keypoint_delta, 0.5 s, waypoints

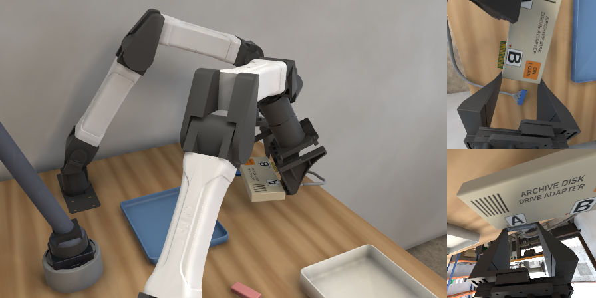R 129 506 851, 43 90 4, -10 0 100, 57. L 60 504 964, 4 94 -34, -99 -1 -15, 69. Camera 1379, -1 45 89, 100 2 0

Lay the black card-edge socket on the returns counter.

R525499501526487518524486497 L473501482465486515445503475
